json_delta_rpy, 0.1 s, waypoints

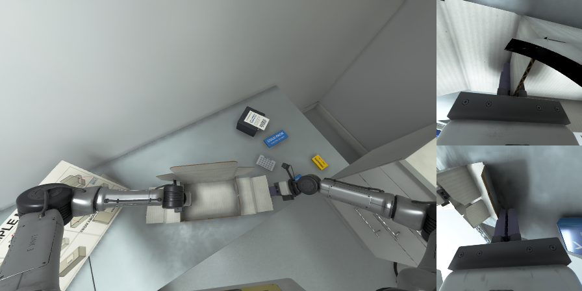R 297 -252 36, 0 69 -73, 0 -73 -69, 2. L 300 147 22, 0 0 -100, -1 -100 0, 3. Base. Head -6 66. Camera 219 -6 789, 40 -4 -91, -11 -99 0

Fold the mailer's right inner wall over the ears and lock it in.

{"right": {"position": {"x": 3.2, "y": 29.8, "z": 20.0}, "rotation": {"roll": -0.9, "pitch": -0.2, "yaw": -0.1}, "grip": 0.32}, "left": {"position": {"x": -1.2, "y": 0.2, "z": -4.6}, "rotation": {"roll": -0.1, "pitch": 0.4, "yaw": 0.0}, "grip": 0.00}, "head": {"pan": 0.1, "tilt": -0.1}}
